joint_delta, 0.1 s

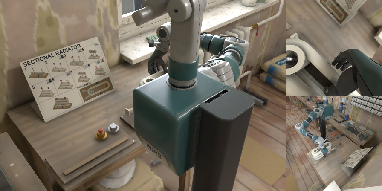R joints 61 66 -61 85 83 -81 6, 513 -362 149, -47 1 -89, 87 20 -45, 58, tips 15 6 124, 21 80 126, 4 78 125, -13 78 122, -28 76 109. Torso joints 731. Base. Camera -391 494 941, 62 -52 -59, -65 -76 -1

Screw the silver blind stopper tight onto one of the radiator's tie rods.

R528501513504507460504501t500500500i500500500m500500500r500499499l500500500 B500500500
